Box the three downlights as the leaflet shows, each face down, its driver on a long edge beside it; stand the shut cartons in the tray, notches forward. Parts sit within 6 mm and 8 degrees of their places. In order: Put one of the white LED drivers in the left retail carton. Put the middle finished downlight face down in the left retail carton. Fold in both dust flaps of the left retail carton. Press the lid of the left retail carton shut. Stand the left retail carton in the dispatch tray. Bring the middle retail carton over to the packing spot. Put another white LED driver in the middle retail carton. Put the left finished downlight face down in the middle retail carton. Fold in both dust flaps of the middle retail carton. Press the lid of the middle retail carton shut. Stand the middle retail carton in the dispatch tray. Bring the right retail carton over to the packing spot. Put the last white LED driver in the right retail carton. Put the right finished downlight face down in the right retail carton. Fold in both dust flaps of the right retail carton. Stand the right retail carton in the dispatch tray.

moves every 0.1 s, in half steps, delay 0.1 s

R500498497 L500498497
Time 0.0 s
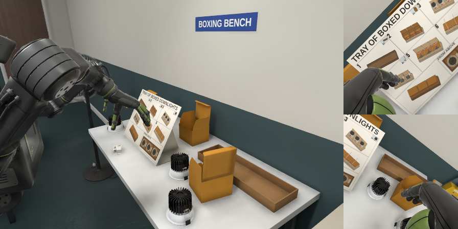C520 R458580440500600499593501536096t515488623i521606624m504606625r487607622l472604602e441516356 L417602549500600500407500464096t515512623i521394624m504394625r487393622l472396602e332596544

R500494497 L500492497
R500482497e500484500 L500480497e500484500
R498466496e500466500 L500464497e498468499
R498452496e500456500 L500452497e500456500
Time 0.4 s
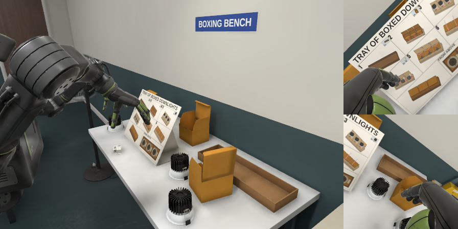C520 R458577440500600499593501536096t515488623i521606624m504606625r487607622l472604602e441514356 L417599549500600500407500464096t515512623i521394624m504394625r487393622l472396602e332595544

R500446497e497454500 L500444497e502452501
R500448497e497456500 L497448498e500454503
R497456498e499458502 L497456498e500458500
R497460498e502460501 L500460497e500462500
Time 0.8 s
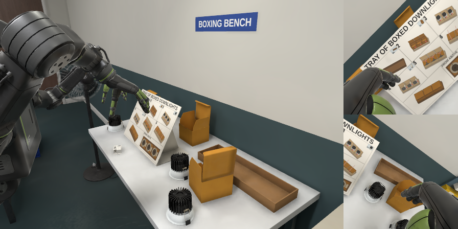C520 R458565440500600499593501536096t515488623i521606624m504606625r487607622l472604602e440502355 L417588549500600500407500464096t515512623i521394624m504394625r487393622l472396602e332582545

R500460497e502460501 L500458497e500460500
R500458497e502460501 L500458497e500460500
R498462496e502460501 L500460497e498462499
R498472496e502462504 L498470496e495468496
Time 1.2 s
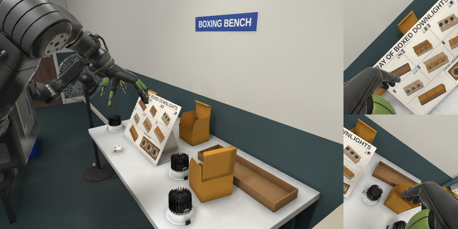C520 R458557440500600499593501536096t515488623i521606624m504606625r487607622l472604602e441494356 L417579549500600500407500464096t515512623i521394624m504394625r487393622l472396602e332574545

Re502480504 L498486496
R498496499
hold
hold
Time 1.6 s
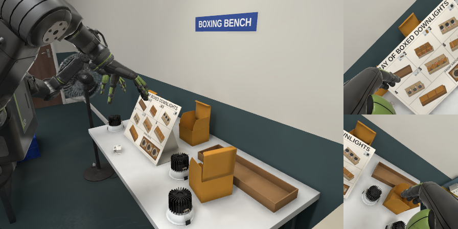C520 R458556440500600499593501536096t515488623i521606624m504606625r487607622l472604602e441491356 L417578549500600500407500464096t515512623i521394624m504394625r487393622l472396602e332572544

hold
hold
Li499500500m500507500r500502500
Li497500500m500533494r500520501l501508504
Li495500500m501555473r501551487l503537506
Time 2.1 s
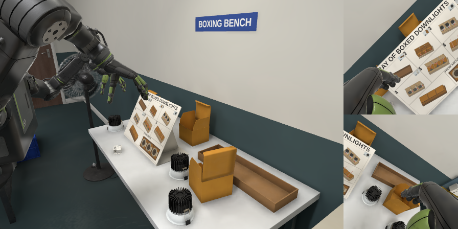C520 R458555440500600499593501536096t515488623i521606624m504606625r487607622l472604602e441491356 L417578549500600500407500464096t515512623i520394624m504406625r487399622l472397603e332572544

Li495500500m502550457r502562458l507561486
Lm502527461r502541448l506553460
Lr502515463l505526456
Lm500502493l501504474
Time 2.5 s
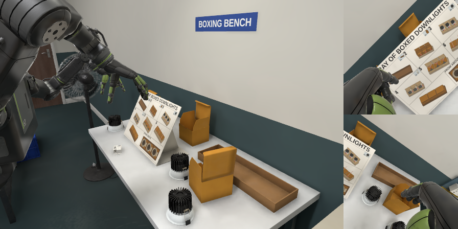C520 R458555440500600499593501536096t515488623i521606624m504606625r487607622l472604602e441491356 L417578549500600500407500464072t515512623i515395624m506456580r490460572l479462571e332572544

Lm500501495r500500498l500500492
Lr500500498l500500498
Lm500500497r500500498l500500498
Lr500500498
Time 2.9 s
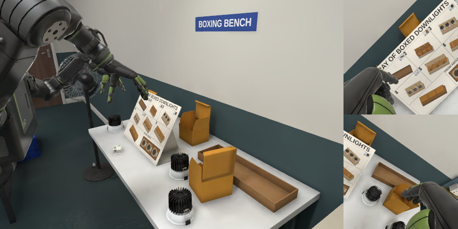C520 R458555440500600499593501536096t515488623i521606624m504606625r487607622l472604602e441491356 L417578549500600500407500464072t515512623i515395624m506457575r490460569l479462563e332572544

Lr500500498l500500498
Ll500500498
hold
Lr500499499
hold
L499502494t500492502i500514502
L500518487500502500500t500488502i500517502
L502540477500504500500t500489501i500515501
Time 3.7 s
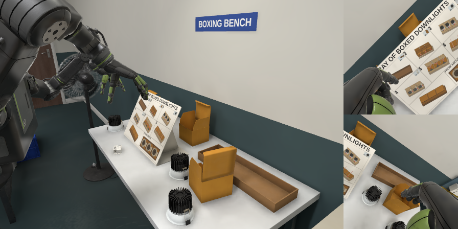C520 R458555440500600499593501536096t515488623i521606624m504606625r487607622l472604602e441491356 L417579549500600500407500464063t515508624i515403625m506456575r490460566l479461560e331573544

L505568464500506500500t500489500i500511500
L507590450500510500500t500491500i500504500
L506604445502512501500t500490500i500504500
L506610442503514500500t500495500i500506500m500500499l500499499
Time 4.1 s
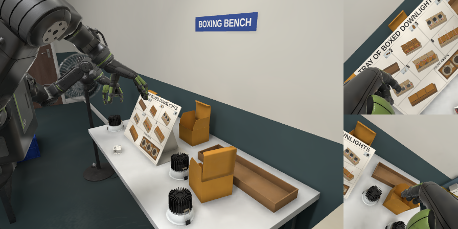C520 R458555440500600499593501536096t515488623i521606624m504606625r487607622l472604602e441491356 L418592542500600499405500468044t515496625i515416626m506456575r490460566l479461560e329580540

L507610440501514498500t500502500i500500499m501500500
L509606442500514500500t500498500i500501500
L508602446500512500500i500499500
L506592452500510500500t500498499m499500500
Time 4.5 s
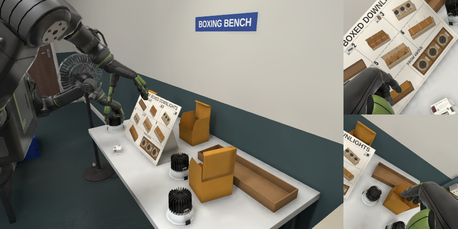C520 R458555440500600499593501536096t515488623i521606624m504606625r487607622l472604602e441491356 L420617529500600500402500479040t515492625i515418625m507456574r490460566l478461559e325592531

L503568462500508500500t500499500i500504500m499500500
L502540474t501483498i502519498m500500498r500500498l501500499
R498498496 L500516487t500499500i500499500m501500500r500501500l501500500
Lm500500501r500500501
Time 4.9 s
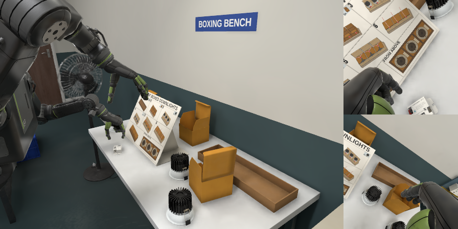C520 R458555440500600499593501536096t515488623i521606624m504606625r487607622l472604602e441491356 L421633521500600500401500484024t516482624i516429625m506456573r490460565l479461559e323599525

L498498499m500500501r500500501
hold
hold
hold
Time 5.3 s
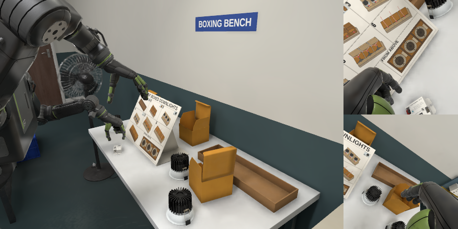C520 R458555440500600499593501536096t515488623i521606624m504606625r487607622l472604602e441491356 L421633521500600500401500484036t515488624i515418625m507456574r490460566l479461559e323599525

L500496497
L500494497
hold
hold
L498508496e497508490
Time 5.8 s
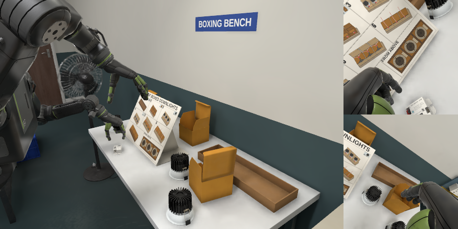C520 R458555440500600499593501536096t515488623i521606624m504606625r487607622l472604602e441491356 L421633521500600500401500484036t515488624i515418625m507456574r490460566l479461559e323599525

L498520496
L498538496
L498552496
L497552498
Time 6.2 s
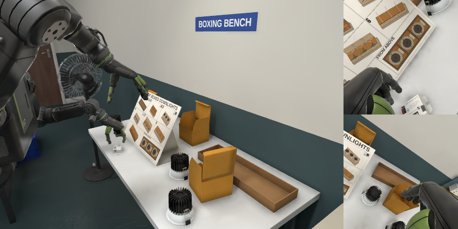C520 R458555440500600499593501536096t515488623i521606624m504606625r487607622l472604602e441491356 L420641521500600500401500484036t515488624i515418625m507456574r490460566l479461559e322602521

L498542499
L498526499
L500512497
hold
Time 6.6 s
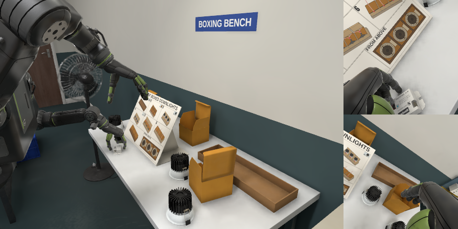C520 R458555440500600499593501536096t515488623i521606624m504606625r487607622l472604602e441491356 L420648521500600500401500484036t515488624i515418625m507456574r490460566l479461559e321603519

hold
L498498499
hold
Lt500494500i500505500
hold
Li500505500
Lt500496500i500505500
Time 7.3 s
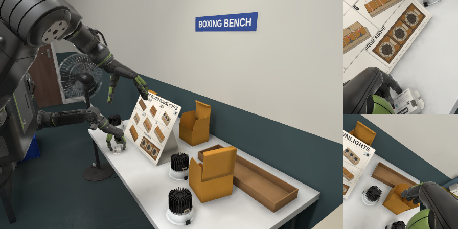C520 R458555440500600499593501536096t515488623i521606624m504606625r487607622l472604602e441491356 L420648521500600500401500484029t515484624i515422625m507456574r490460566l479461559e321603519

Lt500496500i500505500
Li500505500
Lt500496500i500505500
Lt499500500i500501500
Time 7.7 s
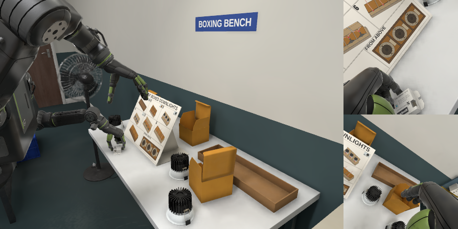C520 R458555440500600499593501536096t515488623i521606624m504606625r487607622l472604602e441491356 L420648521500600500401500484023t515480625i515428626m507457574r490460566l479461559e321603519

Lt500492498i501508498m500500499r500500499
Lt501485496i502515496m500500497r500500497l500500497
L500496497t502479495i503520495
L500490497i502519495m500500497r500500497
L500482497500502500500m500500497r500500497l500500498
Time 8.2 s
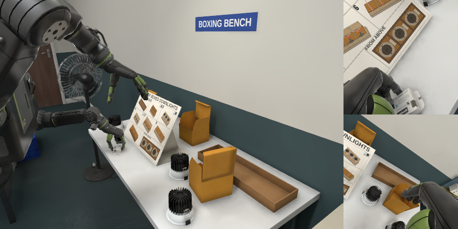C520 R458555440500600499593501536096t515488623i521606624m504606625r487607622l472604602e441491356 L420648521500600500401500484021t515479624i516429625m507456572r490460564l479460557e321603519

L505472494500506500500m500500497r500500497l501499498
L511466486501514498500m500500497r500500497l501499498
L521468476501532498500m500500497r500500497l500499498
L532474467500548500500
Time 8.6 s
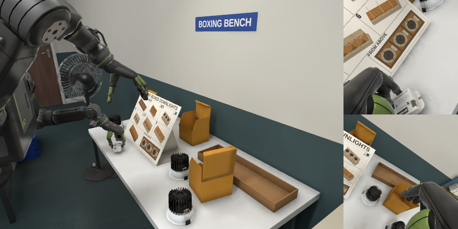C520 R458555440500600499593501536096t515488623i521606624m504606625r487607622l472604602e441491356 L422643519500600500401500490021t515479624i515429625m507456568r490460560l479460554e322602521

L539482462500560500500m500500497r500499498l500500498
L537490460498568499500
L533492462497572500500e564492518
L533492462498572499500i503519495m500499498r499499499l500499499
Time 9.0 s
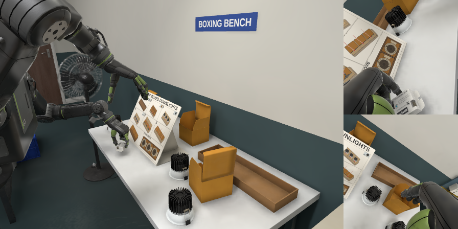C520 R458555440500600499593501536096t515488623i521606624m504606625r487607622l472604602e441491356 L430640511500600500408500538021t515479624i515429625m507456565r491459558l479459552e337597530

L533492462498572499500
L532494464500572500500
L535492464500572500500r500499499
L534492461498570499500
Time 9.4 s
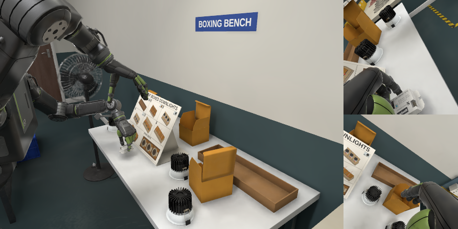C520 R458555440500600499593501536096t515488623i521606624m504606625r487607622l472604602e441491356 L437639504499600500441500581021t515479624i516429625m507455563r490458557l478458551e355597529

L536492459498568499500
L537492460500562500500
L531492466501548498500
L521494476501532498500
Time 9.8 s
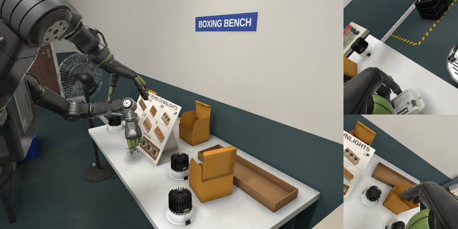C520 R458555440500600499593501536096t515488623i521606624m504606625r487607622l472604602e441491356 L445638496499600499481500598021t515479624i516429625m507455563r490458556l478458551e371595525

L510496487500514500500
hold
L498498499500500500500
hold
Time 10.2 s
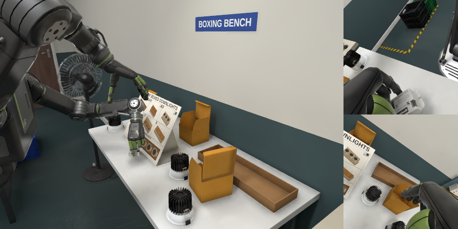C520 R458555440500600499593501536096t515488623i521606624m504606625r487607622l472604602e441491356 L448638493500600500496500600021t515479624i516429625m507455563r490458556l478458551e377594523

L498500499
L498506499
L498514499
L498526499
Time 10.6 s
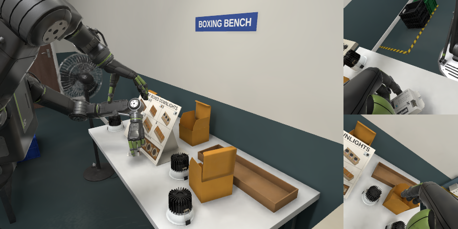C520 R458555440500600499593501536096t515488623i521606624m504606625r487607622l472604602e441491356 L448638493500600500496500600021t515479624i516429625m507455563r490458556l478458551e377594523

L500534500
L500534500
L500530500503500500500
L499520502
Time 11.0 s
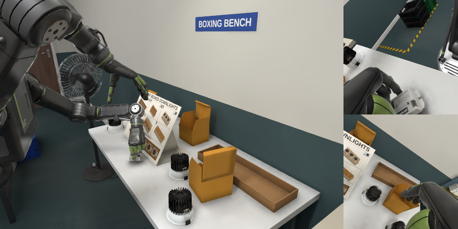C520 R458555440500600499593501536096t515488623i521606624m504606625r487607622l472604602e441491356 L448646493500600500496500600021t515479624i516429625m507455563r490458556l478458551e377596520

L498508499
L498502499
hold
hold
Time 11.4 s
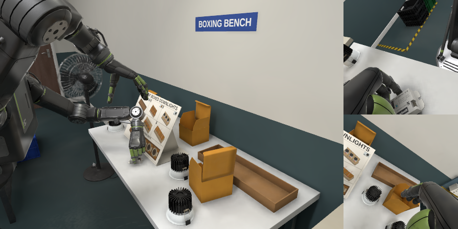C520 R458555440500600499593501536096t515488623i521606624m504606625r487607622l472604602e441491356 L448649494500600501496499600021t515479624i516429625m507455563r490458556l478458551e377597520

hold
hold
hold
L497500500
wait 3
Rm500499500
Ri498500500m500485500r500492501l500499501
Ri496500500m500453485r500462496l502480507
R498498499i495500500m501445465r502437471l505448498
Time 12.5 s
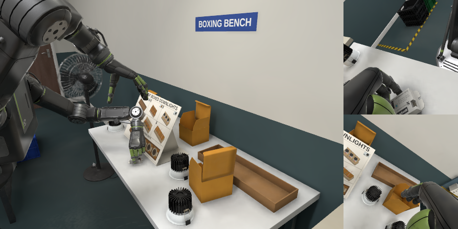C520 R458555440500600499593501536096t515488623i520606624m504596625r487601622l472603603e441491356 L448649494500600501496499600021t515478624i516429625m507455563r490458556l478458551e377597520

Rm502459453r502447450l507438471 Lt503480495r500499499
Ri498500500m502483465r502474452l505459452
Rm501495483r501496473l502487464
Rl500500483
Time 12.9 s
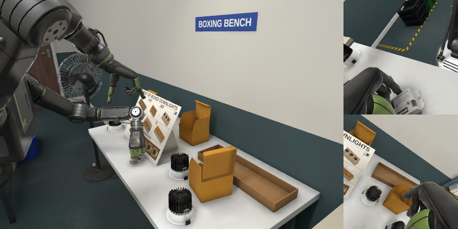C520 R458555440500600499593501536072t515488623i516604624m506545580r489540576l479538578e441491356 L448649494500600501496499600021t516478624i516429625m507455563r490457556l478458551e377597520

hold
Rr500500499l500501497 Lt501490498i501510498
Lt500501500i500501500
Lt500502500i500498500
Lt500504500i500496500
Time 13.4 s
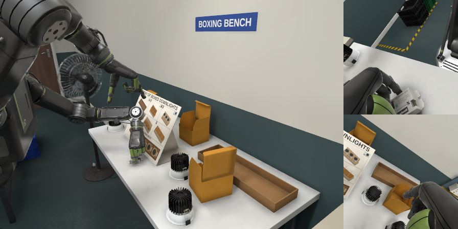C520 R458555440500600499593501536072t515488623i515606624m506543575r490540566l478539560e441491356 L448649494500600501496499600024t516480624i515428625m507455563r490457556l478458551e377597520

Lt500508500i500491500m500501503r500501502l500501501
Lt500508500i500491500m500501506r500503503l500502504
Li500494500r500502506l500501503
Lt500502500m500500506r500501504l501501505
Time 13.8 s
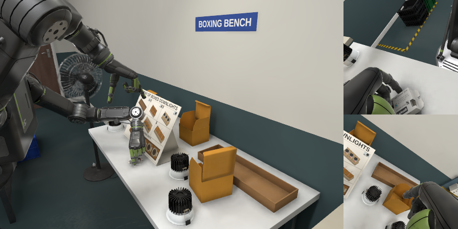C520 R458555440500600499593501536072t515488623i515606624m506543575r490540566l478539560e441491356 L448649494500600501496499600036t516488624i515418625m507457568r490460559l478460554e377597520

Lm500500506
Lr500500502l501501504
R498506503503500500500 L498492499r500500502l500500502
R496520512504502501500 L498484499t499500500r500500502l500500502
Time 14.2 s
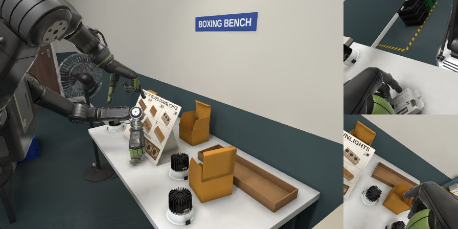C520 R458556441500600500593500536072t515488623i515606624m506543575r490540566l478539560e441491356 L448649494500600501496499600036t516489624i515418625m507457574r490460563l479461558e377597520

R494542525508502503500 L495472504r500500502
R490564540516504505500 L488458509500498500500r500500502
R487580550524506505500l501500500 L472454524500488500500r500500502
R486590555527508508500e536544552 L454462545500476500500
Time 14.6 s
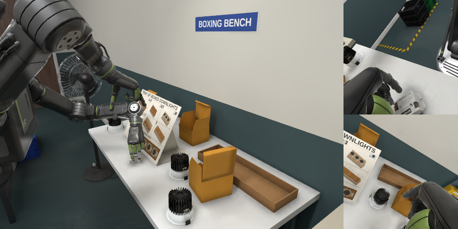C520 R457569449497599511594499533072t515488623i515606624m506543575r490540566l478539560e447496364 L445641496500600501492499600036t515489624i515418625m507457574r490460565l479461559e373595524

R485594556531510508500 L438478566500462500500
R485592556534510508500 L433492580498452499500
R486594555537512508500 L432502587500446500500
R488596553538512506500 L434508588500444500500
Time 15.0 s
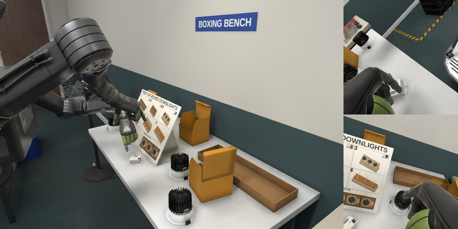C520 R454590463492594535597498526072t515488623i515606624m506543575r490540566l479539560e456512375 L431639514500600501459499591036t515489624i515418625m507457574r490460566l479461559e351593533

R490596553538512506500e535618544 L438508586500448500500
R490596553538512506500e522626547 L439504582500456500500
R486594555536512505500e515652534 L447500568500466500500
R485596556535512504500e500690513 L462498547500478500500
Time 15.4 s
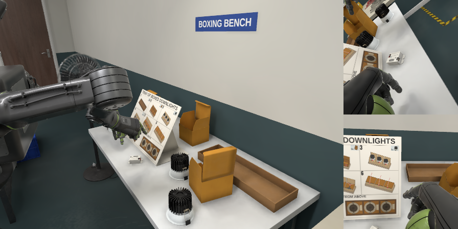C520 R451608475492582556598497518072t515488623i515606624m506543575r490540566l479539560e461531382 L420640530500600500433500574036t515489624i515418625m507457574r490460566l479461559e335588536

R489594554533512502500e479698502 L479498524500490500500
R493588550527510500500e458676503 L491496508502496501500
R494576541520508500500e450642503
R496554529514506501500e456598502
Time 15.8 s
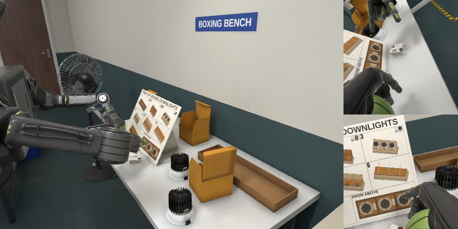C520 R448629489495567574599497510072t515488623i515606624m506543575r490540566l479539560e454577384 L416640535499600500427499568036t515489624i515418625m507457574r490460566l479461559e329584538

R498530516508504499500e469556502
hold
hold
hold
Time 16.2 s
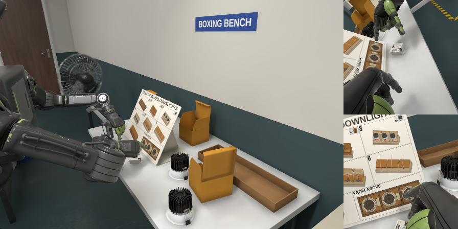C520 R448633492496565576600496508072t515488623i515606624m506543575r490540566l479539560e451584385 L416640535499600500427499569036t515489624i515418625m507457574r490460566l479461559e329584537

hold
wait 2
R501496496
L498498496
hold
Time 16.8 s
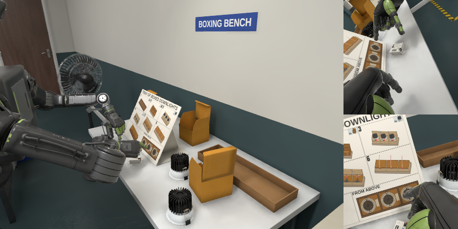C520 R448633491497565576600496508072t515488623i515606624m506543575r490540566l479539560e451584384 L416640535499600500427499569036t515489624i515418625m507457574r490460566l479461559e329584537

hold
hold
Rt500511501i500489501e496508499
R497500498
R498504496t500514501i500487501e491518496 L500496497
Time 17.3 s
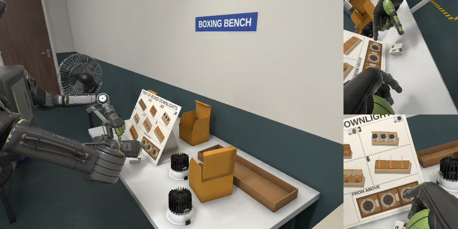C520 R448633491496565576600496508068t515490624i515602625m506543575r490540566l479539560e450585384 L416640535499600500427499569036t515489624i515418625m507457574r490460566l479461559e329584537

R500508497t500511500e486524495
R498510499500502500500t500506500i500494500e487522498
R498508499t500501500i500498500e487520498
R498512499t500512500i500487500m500500498r500500498l500500498e487520498
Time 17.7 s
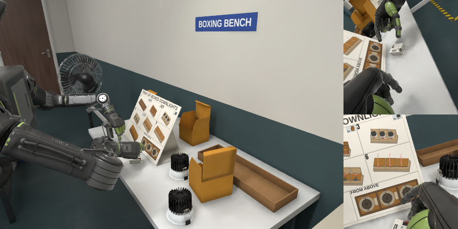C520 R448635491497565576600496507045t515506624i515588625m506543575r490540566l479539560e447590383 L416640535499600500427499569036t515489624i515418625m507457574r490460566l479461559e329584538

R498516499t500501500i500498500m500500499r500500499l500500499e482524497
R498526499t500513499i500488499m500500498r500500499l500500499e476532495
R498538499t500496500i500505500m500500501r500500501l500500501e471536496
R500540497
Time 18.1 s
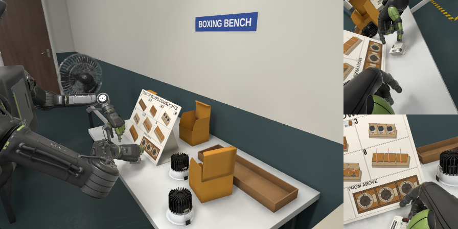C520 R448641491497565576600496507032t515514624i515579625m506543573r490540565l479539559e443596381 L416640535499600500427499569036t515489624i515418625m507457574r490460566l479461559e329584538

R500534497
R500524497
R498512499e486514499
hold
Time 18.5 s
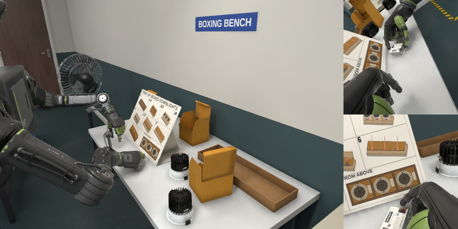C520 R448647492497565576600496507042t515508625i515586626m506543574r490540566l478539560e439600381 L416640535499600500427499569036t515489624i515418625m507457574r490460566l479461559e329584537

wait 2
R500498497
Rt500505500i500496500
hold
Ri500496500
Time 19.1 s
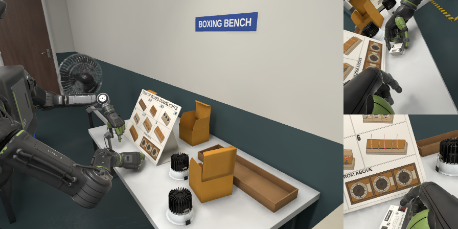C520 R448648492497565576600496507041t515509625i515585626m506543574r490540566l478539560e439600381 L416640535499600500427499569036t515489624i515418625m507457574r490460566l479461559e329584537

Rt500503500i500496500
Rt500503500i500496500
Rt500503500i500495500
Rt500503500i500495500
Rt500499500i499500500
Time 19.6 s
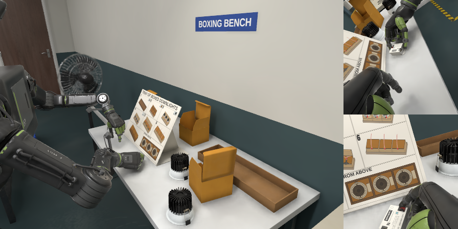C520 R448648491497565576600496507032t515514625i515578626m506543574r490540566l478539560e439600381 L416640535499600500427499569036t515489624i515418625m507457574r490460566l479461559e329584537

Rt500507499i500493499m500500499r500500499l500500499
Rt501515498i501486498m500500497r500500497l501500497
Rt501521496i502480496
R500492497m500500497r500500497l501501497
R498484499t501522496i502479496m500500497r500500497l501500498
R498468499m500500497l500500498
